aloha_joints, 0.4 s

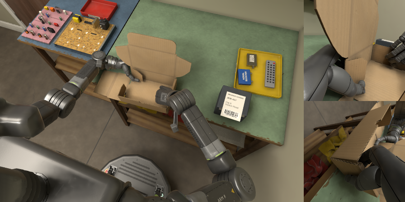R joints 36 35 -49 110 48 -66 -54, 461 -104 809, 52 -15 -84, -5 98 -21, 3, tips 22 36 125, 23 55 125, 5 53 120, -13 54 121, -19 32 78. L joints 43 11 -15 37 103 -78 -54, 537 65 801, -31 -81 -49, -72 54 -44, 40, tips 20 -20 122, 21 -75 125, 4 -75 125, -12 -76 121, -28 -78 109. Torso joints 289. Base. Camera 88 -228 1621, 37 22 -90, 36 -93 -7
[0.743, 0.185, -0.256, 0.646, 1.800, -1.358, -0.936, 0.42, 0.020, -0.020, 0.122, 0.021, -0.075, 0.125, 0.004, -0.075, 0.125, -0.012, -0.076, 0.121, -0.028, -0.078, 0.109, 0.626, 0.619, -0.850, 1.913, 0.829, -1.149, -0.942, 0.03, 0.022, 0.036, 0.125, 0.023, 0.055, 0.125, 0.005, 0.053, 0.120, -0.013, 0.054, 0.121, -0.019, 0.032, 0.078, 0.289, 0.000, 0.000, 0.000]

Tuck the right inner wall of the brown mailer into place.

[0.738, 0.184, -0.255, 0.632, 1.796, -1.355, -0.955, 0.54, 0.011, -0.008, 0.122, 0.021, -0.075, 0.125, 0.004, -0.076, 0.125, -0.013, -0.076, 0.121, -0.028, -0.079, 0.109, 0.624, 0.617, -0.849, 1.897, 0.840, -1.146, -0.944, 0.00, 0.016, 0.040, 0.123, 0.021, 0.055, 0.125, 0.005, 0.047, 0.120, -0.013, 0.055, 0.122, -0.017, 0.033, 0.079, 0.288, 0.000, 0.000, 0.000]
